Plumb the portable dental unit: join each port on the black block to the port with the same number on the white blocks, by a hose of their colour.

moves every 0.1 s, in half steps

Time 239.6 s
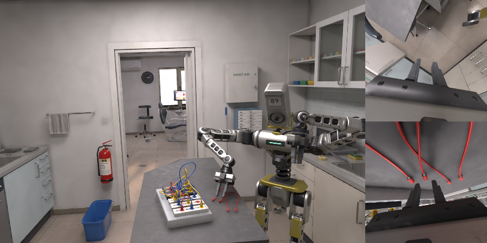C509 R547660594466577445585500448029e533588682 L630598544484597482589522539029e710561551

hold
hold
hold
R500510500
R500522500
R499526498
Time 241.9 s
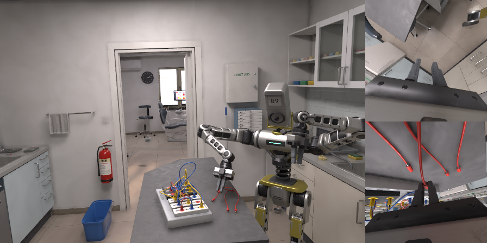C509 R545648592465576446586504450011e535581683 L630598544484597482589522539029e710561551

R482372473509490510500e520430501
R480372470508490512500e523436494
R482374469508492512500
R482374469509492510500
R480374467509490510500
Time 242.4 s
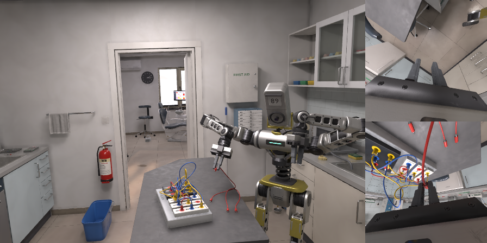C509 R540613584462577449589516458011e541564681 L630598544484597482589522539029e710561551

R479372466508490512500e529452475
R479374468508490512500e532452469
R479374468508490512500e535458462
R479374468509490510500
R479374466511490512500
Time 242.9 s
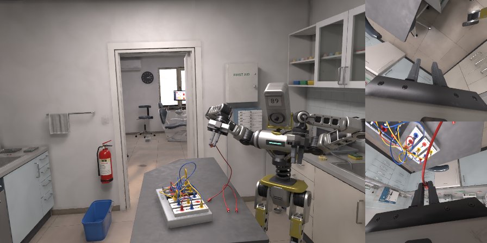C509 R535581576460577451591527468011e550552671 L630598544484597482589522539029e710561551

R478378467509490513500
R477398470510488515500
R477430477515484519500
R477496484524478525500
R480556492533470531500
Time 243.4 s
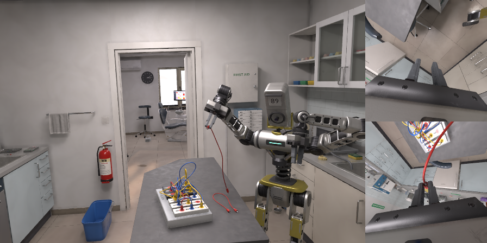C509 R529557568454578457588546489011e561547655 L630598544484597482589522539029e710561551

R479582495537466533500
R481584496538468532500
R483584497540468531500
R485584496542466530500
R483584497544468526500e494518484
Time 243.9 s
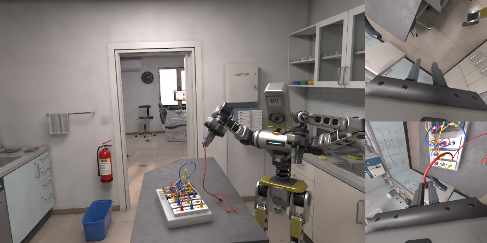C509 R524580567442575470566566536011e557553654 L630598544484597482589522539029e710561551

R483584497544470523500e500518478
R485584496544468523500
R485582496546468522500
R483582497547470519500
R483584497547470519500
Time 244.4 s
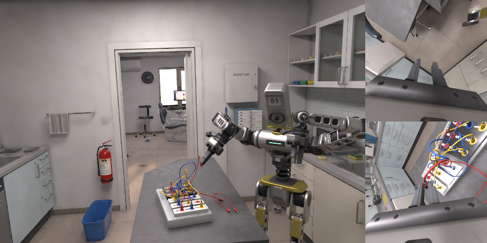C509 R519603566433572484536551579011e556560647 L630598544484597482589522539029e710561551

R485584496548470518500
R485586496549472515500
R485588496547474512500
R485588496544476511500e504560463
R489584498534482508500e501560473
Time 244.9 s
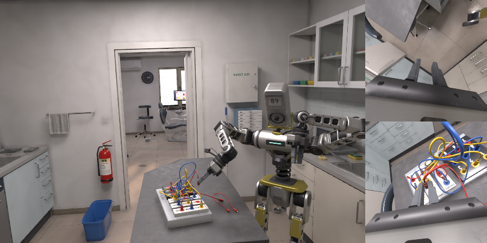C509 R515627564425567497507512599011e558573636 L630598544484597482589522539029e710561551

R494576499523488506500e498558479
R497560499512492504500e494550487
R497544499506496501500
R498522501
hold
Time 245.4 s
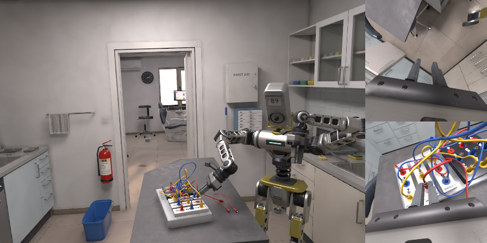C509 R514642564424565500500500600011e557584633 L630598544484597482589522539029e710561551

hold
hold
hold
hold
R497506499
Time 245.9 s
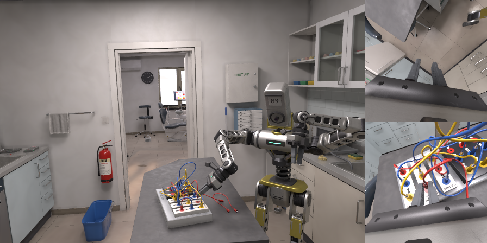C509 R514642564424565500500500600011e557584633 L630598544484597482589522539029e710561551

R497514499
R497518499
R500514500
R502512499
R502512499501500497500
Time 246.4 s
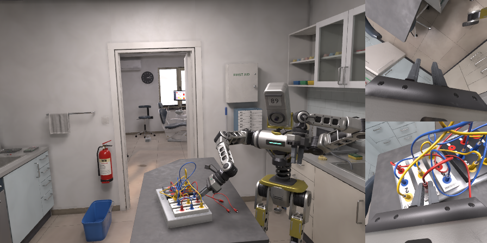C509 R513645564424565500500500600011e558586632 L630598544484597482589522539029e710561551

R500514500499500496500
R500516500
R500516500
hold
hold
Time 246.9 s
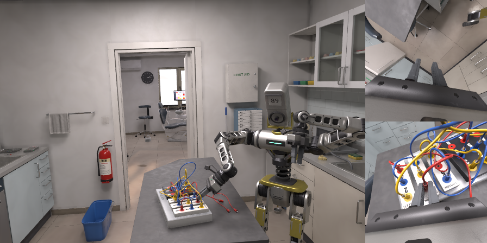C509 R513646564424565500500500600011e557587632 L631598545484597482589522539029e710561551

R502526499501500494500
R502536499500500493500
R502542499502498492500
R502548499
R503552498501498494500
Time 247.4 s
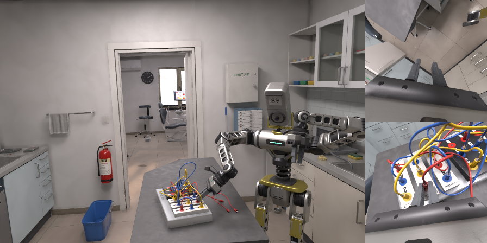C509 R513648564424565500501500600011e558588632 L631598545483597482589523539029e710561551

R504548499501498497500
R502548499502498484500
R499548498503498472500
R499548498502498477500
R502548499502498492500
